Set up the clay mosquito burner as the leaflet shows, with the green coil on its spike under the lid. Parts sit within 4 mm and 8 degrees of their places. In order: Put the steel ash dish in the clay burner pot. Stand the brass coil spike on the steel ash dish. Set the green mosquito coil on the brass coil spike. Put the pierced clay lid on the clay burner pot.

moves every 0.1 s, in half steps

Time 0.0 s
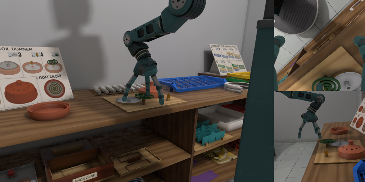C513 R507555443500600500427500568148t500416653i573542653m427542653e535470410

hold
R495498507502506502500t500506500i495497500m505497500
R487492518505514505500t500512500i490494500m510494500
R478486531509524509500t500511500i490494500m510494500
R470480540513534512500t500509500i491495500m509495500
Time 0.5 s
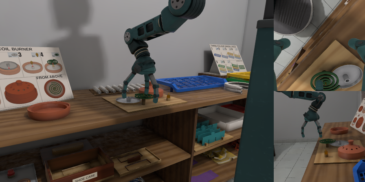C513 R504553447496600505435494576128t500428653i562536653m438536653e535470411

R467474550512548514500t500506500i491495500m509495500
R466466558512560516500t500505500i491495500m509495500
R468464558508568515500t500505500i491495500m509495500
R473464551504570513500t500507500i491495500m509495500
R480466544499570510500t500508500i491495500m509495500
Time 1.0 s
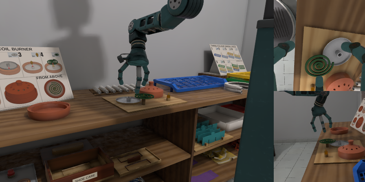C513 R495544461491598516487483598101t500437653i549528653m451528653e535469415

R487466537495568509500t500508500i490494500m510494500
R492470529491566507500t500508500i490494500m510494500
R495472524489564505500t500508500i490494500m510494500
R495474520489564505500t500508500i490494500m511494500
R498476516488560502500t500509500i489494500m511494500
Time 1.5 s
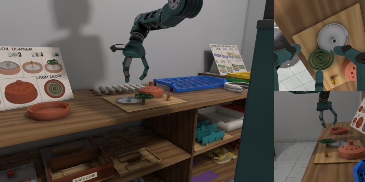C513 R494537468494599512544491589070t500450653i535520653m466520653e536469419

R500480512486558502500t500512500i489494500m511494500
R502482514488556500500t500512500i490494500m506496500
R502486512488556498500t500513499i495497499m505497499
R503490510488554498500t500513499i497498499m504498499
R500492514490556499500t500505499i493496498m508496498
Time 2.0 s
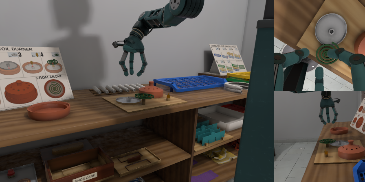C513 R494533471499600502581500558041t500469652i524514652m476514652e537468420

R498494518494556499500t500512495i481489491m520488491
R495494524496558499500t500503500i500500501m500500501
R492496527498560500500t500509498i493496497m507496497
R492498531500562498500t500498503i510506504m490506504
R489500533500562500500
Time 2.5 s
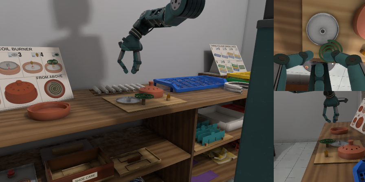C513 R492532477500600500600500509027t500476651i518510650m482510650e537469419

R490500531500556500500t500496502
R492498527500550500500
R495498520502538500500
R496500516502528500500
R497500508500516500500
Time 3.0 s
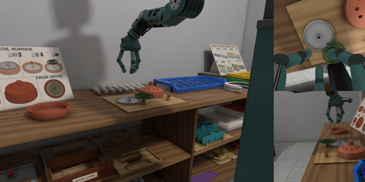C513 R491532483500600500596500473037t500473653i523513652m477513652e537469419

R497500504500508500500
hold
hold
hold
R502498500
hold
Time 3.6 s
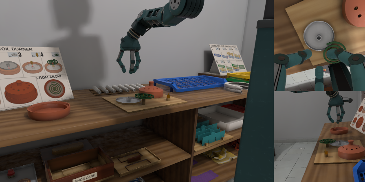C513 R491532483500600500596500471037t500473653i523513652m477513652e537469419

Re500510500
Re500516498
Re500522498
Re500522500
Re500528500
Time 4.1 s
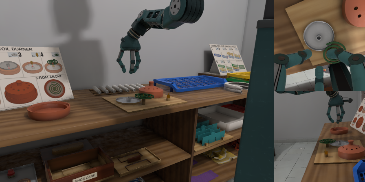C513 R491532483500600500596500471037t500473653i523513652m477513652e537472419

R500498500e500530500
Re500534502
Re498536502
Re497540504
Re497540506
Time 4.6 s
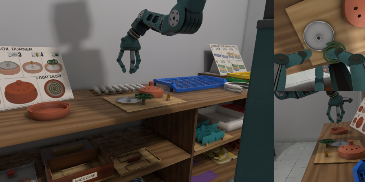C513 R491532483500600500596500471037t500473653i523513652m477513652e537481419

Re497540508
Re495540507
Re495540509
Re495540509
Re494538511
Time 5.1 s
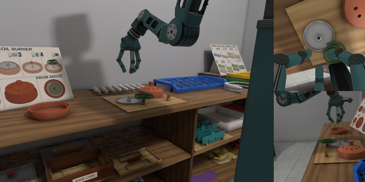C513 R491532483500600500596500471037t500473653i523513652m477513652e536492421

Re494538513
Re492538513
Re492538515
Re492538515
Re492536517
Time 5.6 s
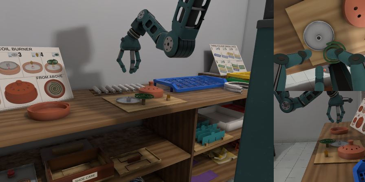C513 R491532483500600500596500471037t500473653i523513652m477513652e534502425

Re492536517
Re491536519
Re491532519
R500502500e492526515
Re494520511
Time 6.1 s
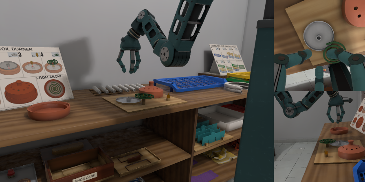C513 R491532484500600500596500471037t500473653i523513652m477513652e532510429

Re495516509
hold
Re497510506
hold
hold
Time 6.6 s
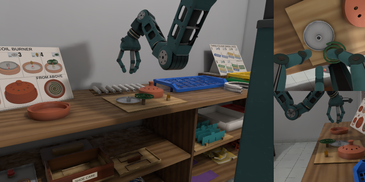C513 R491532483500600500596500471037t500473653i523513652m477513652e531513431

hold
hold
R497516506
R494536511
R494564511
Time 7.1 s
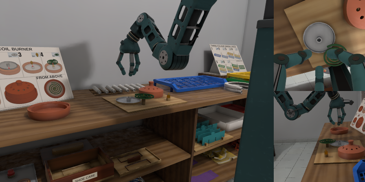C513 R490536485500600500596500471037t500473653i523513652m477513652e531513430

R497588510
R497602504
R500598502
R500578500
R500554500
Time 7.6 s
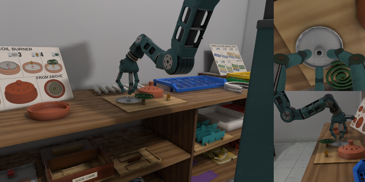C513 R489559486500600499596500471037t500473653i523513652m477513652e534517424

R500526500
R500510500
hold
R500500500
R500500500t500503500i498499500m502499500
R500510500t500504499i496498499m504497499
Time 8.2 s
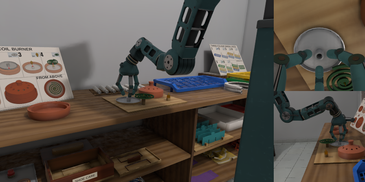C513 R489561486500600500596500471035t500475652i522513652m478513652e535517423

R500520498t500513495i484491493m516491493
R500526498t500502500i499499500m502499500
R500522500t500508497i490494496m510494496
R500514500t500494503i507504504m492504504
R500506500i506504503m493504503
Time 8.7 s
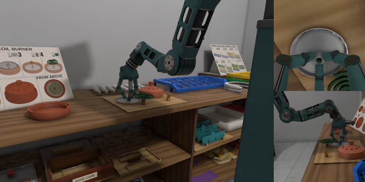C513 R489566486500600500596500471022t500480651i516509651m484509651e535517422

Rt500493502i508505503m491505503
Rt500497500i504502501m497502501
R500500500t500503500i498499500m502499500
R498502502t500505500i496497500m505497500
R498504502
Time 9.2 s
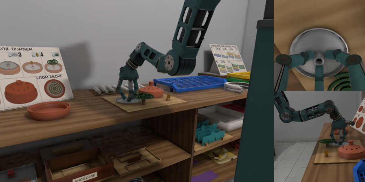C513 R489567486500600500596500471026t500479652i519511653m481511653e535517422

R498504502t500505500i496497500m505497500
Rt500505500i495497500m505497500
Rt500505500m505497500
Rt500501500i495497500m501500500
R498498500t500503498i496497497m505497497
R490492499t500508496i490494494m512493494
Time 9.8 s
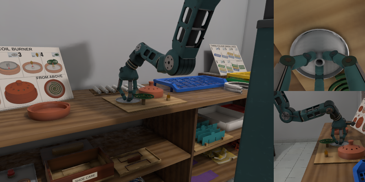C513 R489567486500600500596500471018t500483653i514508653m485509653e535517422

R478482499t500510495i489494493m513492493
R460478497
R446476495502498500500
R453468492t500510495i489493494m514492492
R463462487500496500500t500512495i487492493m515491491
